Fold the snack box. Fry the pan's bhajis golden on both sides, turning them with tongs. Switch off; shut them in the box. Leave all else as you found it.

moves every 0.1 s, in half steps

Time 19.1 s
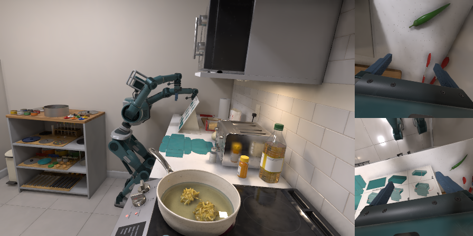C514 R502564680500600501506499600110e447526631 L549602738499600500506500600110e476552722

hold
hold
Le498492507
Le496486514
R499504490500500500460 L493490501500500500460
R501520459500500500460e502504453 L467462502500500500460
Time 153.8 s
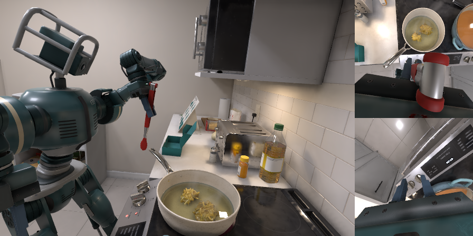C514 R435577304514599490558500581036e357496316 L480542411540591487468500405013e473501493

B504471498
B504473498
B504475498
B504476498
B503476499
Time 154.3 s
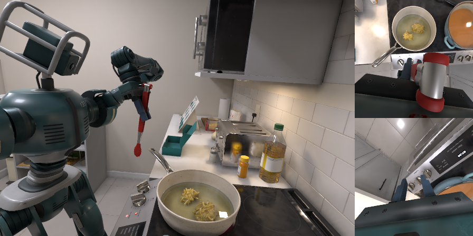C514 R431577290514599490559500581036e353496303 L477542396540591486468500405013e470501479

B503478499
B503480499
B503481499
B503483499
B503484499
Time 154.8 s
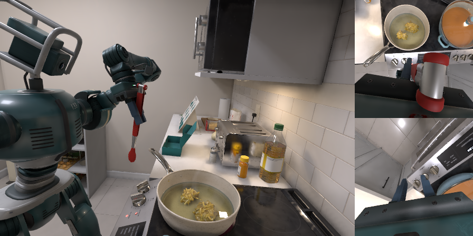C514 R428577280514599490559500581036e351496292 L474542386540591486467500406013e468501468

B502486499
B502488499
B502489499
B501491499
B501492500
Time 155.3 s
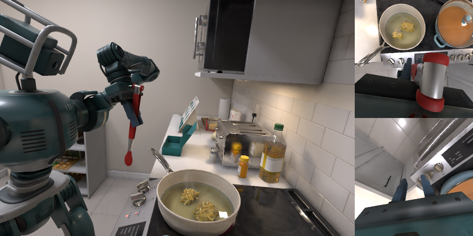C514 R427577274514599490559500581036e349496286 L473543380540591486467500406013e467501461

B501494500
B501496500
hold
hold
hold
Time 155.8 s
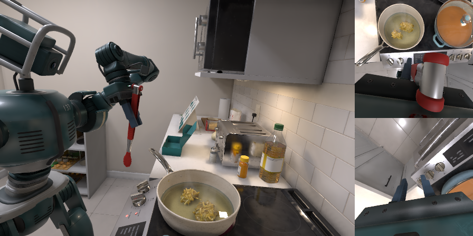C514 R426577273514599490559500581036e349496284 L473542379540591486467500406013e467501459

hold
hold
hold
R500498500500502500500
R499498498502504499500
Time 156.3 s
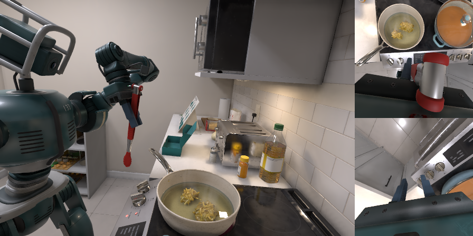C514 R426577273514599490560500580036e349496284 L473542379540591486467500406013e467501459

R496496495502508496500
R493494492505512493500
R492490491506516492500
R494490490508518491500e473516497
R492490488508522491500e469520495
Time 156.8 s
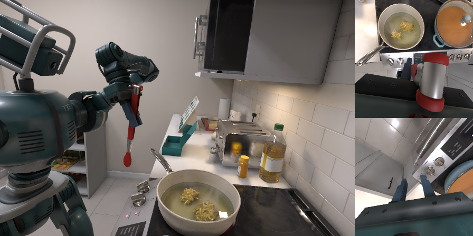C514 R425575271520598493570491571036e344498284 L473543379540591486467500406013e467501459

R491488489511526488500e466522495
R491486489512528487500e462524496
R489488491515530487500e461528495
R489490491518532484500e461532495
R492488491521532484500e461536495
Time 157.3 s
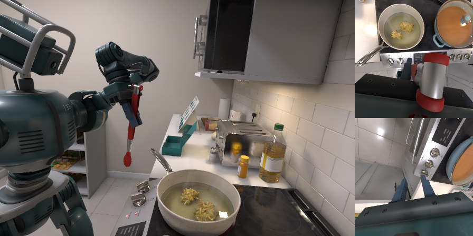C514 R422572268531595499584473548036e334505283 L473542379540591486467500406013e467501459

R496488495522534483500e462542493
R499490498525534483500e465548491
R501492502528532483500e467550489
R505492503531532484500e470554489
R511492509534530484500e478558487
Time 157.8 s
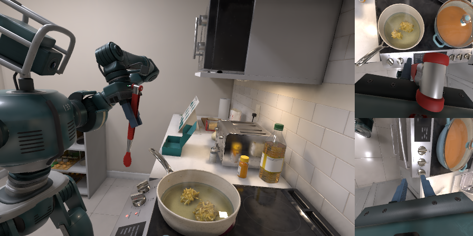C514 R422569268547588511587452512036e325517281 L473543379540591486467500406013e467501459

R515490514536528484500e484562485
R520488517538526486500e493560483
R524486521539524487500e500558482
R528484526539522490500e507556481
R531482529537518491500e514554480
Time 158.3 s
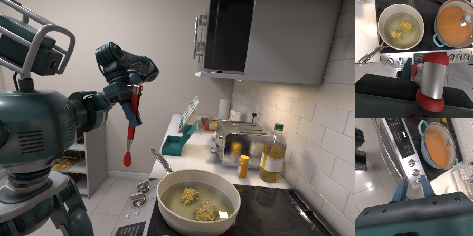C514 R429565273561575527579445474036e323533276 L473542379540591486467500406013e467501459

R535478533537514494500e518550479
R537474536539512495500e526544478
R537470539537510497500e531538478
R537468542534506499500e536532477
R535464543531504502500e538522477
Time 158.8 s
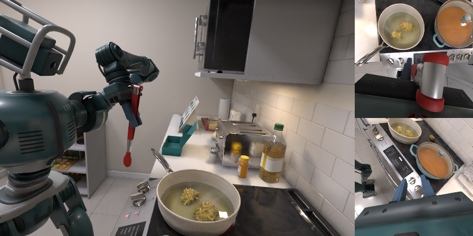C514 R438558284565562544575456450036e330544270 L473542379540591486467500406013e467501459

R534462545528502505500e540514479
R530460546527502506500e541506480
R527460546524502509500
R524458546521502508500
R521460545518502508500e542494487
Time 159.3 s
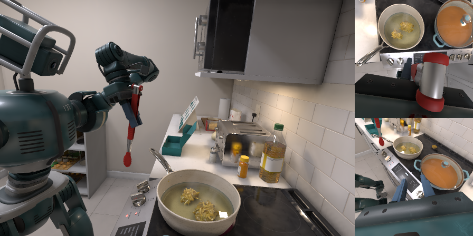C514 R446548295562555555576473441036e341546266 L473542379540591486467500406013e467501459

R518460542515500511500e536482490 Le499498498
R514462541513500512500e534474494
R513458539512502514500e536466495
R511456540509504513500e531464496
R508466533505506512500e523470499
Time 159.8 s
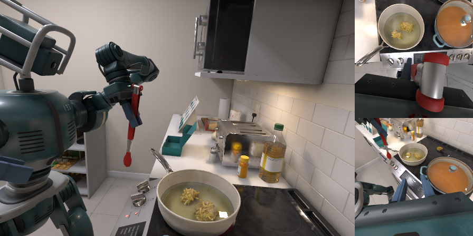C514 R449538305558556560577488437036e350540264 L473542379540591486467500406013e466501459

R502470527505504512500e518472500
R501474523504504510500e515470502
R502476520502506509500e511472504
R500478518502506509500e508476503
R499480514501504507500e508476503
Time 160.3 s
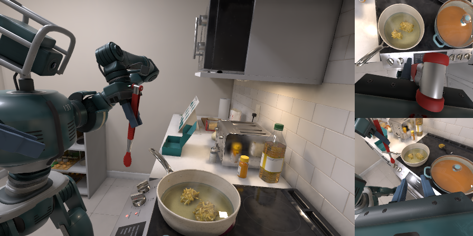C514 R450532311555559559575497434036e354533265 L473542379540591486467500406013e466501459

R499484511501504507500e505480503
R501488510501504504500e503484503
R499490508501504504500e503488503
R500492506e501492502
Re501494502
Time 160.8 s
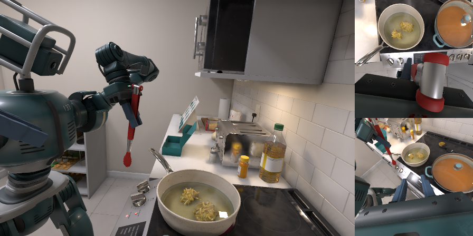C514 R450529313554561558573500431036e355529265 L473542379540591486467500406013e466501459

hold
hold
hold
hold
hold
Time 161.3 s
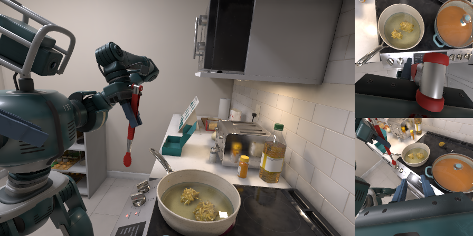C514 R450529313554561558573500432036e355528265 L473542379540591486467500406013e466501459

hold
hold
hold
hold
hold
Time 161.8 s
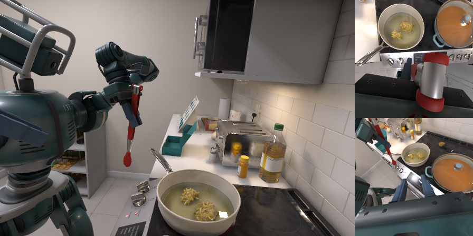C514 R450529313554561558573500432036e355528265 L473542379540591486467500406013e466501459

hold
hold
hold
hold
hold
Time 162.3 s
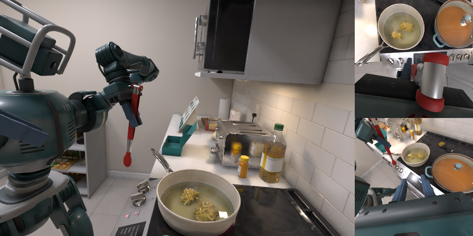C514 R450529313554561558573500432036e355528265 L473542379540591486467500406013e466501459

hold
hold
hold
hold
hold
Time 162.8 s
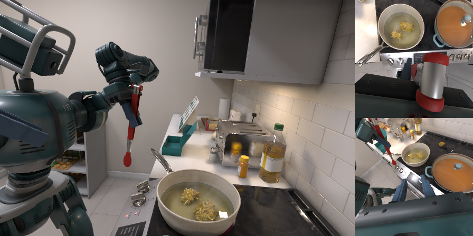C514 R450529313554561558573500432036e355528265 L473542379540591486467500406013e466501459

hold
hold
hold
hold
hold
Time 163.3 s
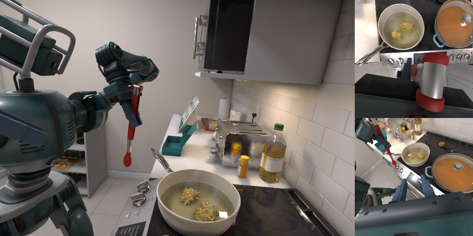C514 R450529313554561558573500432036e355528265 L473542379540591486467500406013e466501459

hold
hold
hold
hold
hold
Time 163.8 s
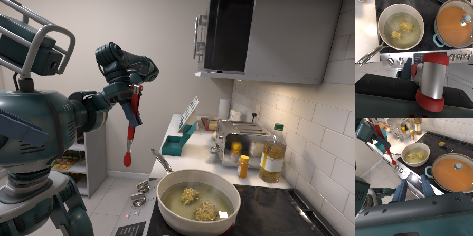C514 R450529313554561558573500432036e355528265 L473542379540591486467500406013e466501459

hold
hold
hold
hold
hold
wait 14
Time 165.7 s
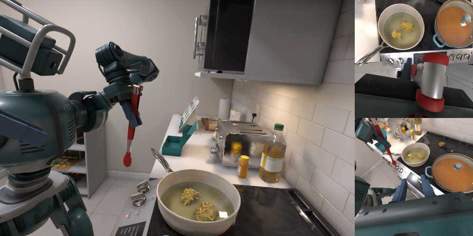C514 R450529313554561558573500432036e355528265 L473542379540591486467500406013e466501459

hold
hold
hold
hold
hold
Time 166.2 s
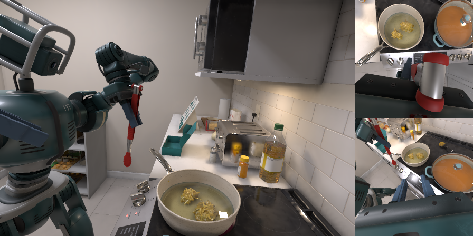C514 R450529313554561558573500432036e355528265 L473542379540591486467500406013e466501459

hold
hold
hold
hold
hold
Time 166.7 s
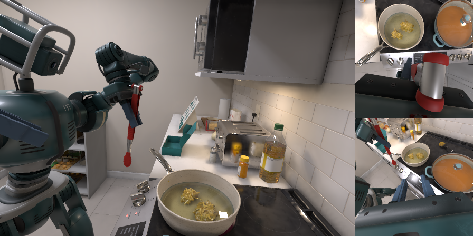C514 R450529313554561558573500432036e355528265 L473542379540591486467500406013e466501459

hold
hold
hold
hold
hold
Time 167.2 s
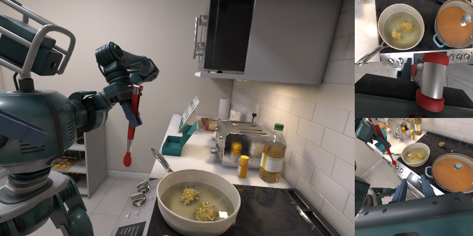C514 R450529313554561558573500432036e355528265 L473542379540591486467500406013e466501459

hold
hold
hold
hold
hold
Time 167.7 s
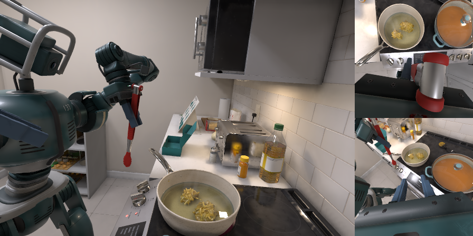C514 R450529313554561558573500432036e355528265 L473542379540591486467500406013e466501459

hold
hold
hold
hold
hold
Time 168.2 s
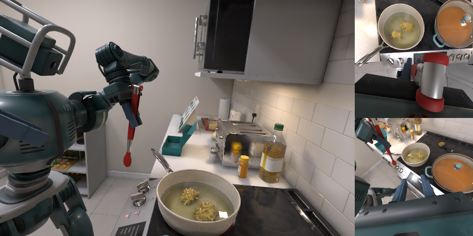C514 R450529313554561558573500432036e355528265 L473542379540591486467500406013e466501459

hold
hold
hold
hold
hold
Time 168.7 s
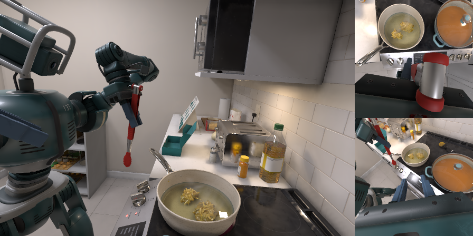C514 R450529313554561558573500432036e355528265 L473542379540591486467500406013e466501459

hold
hold
hold
hold
hold
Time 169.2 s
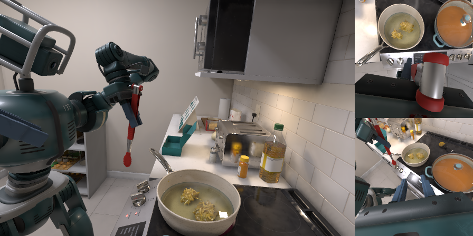C514 R450529313554561558573500432036e355528265 L473542379540591486467500406013e466501459

hold
hold
hold
hold
hold
